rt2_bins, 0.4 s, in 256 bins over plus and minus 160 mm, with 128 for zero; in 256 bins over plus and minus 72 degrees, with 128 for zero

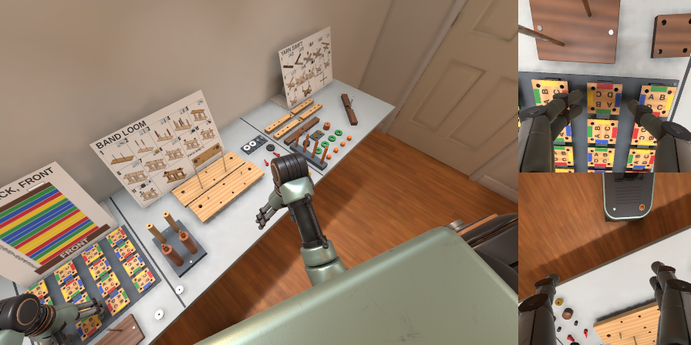R 393 -216 135, 0 0 -100, 0 100 0, 126, tips 0 -75 146, 12 74 147, -12 74 147. L 341 406 36, 0 0 -100, -38 92 0, 64, tips 0 41 146, 12 -40 147, -12 -40 147. Base. Camera 121 -27 787, 56 -23 -80, -38 -92 0

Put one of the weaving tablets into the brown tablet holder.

0 128 128 128 128 128 128 0 128 128 128 128 128 128 128 128 128 128 128 116 128 128 128 127 128 128 128 128 128 128 128 128 128 128 128 128
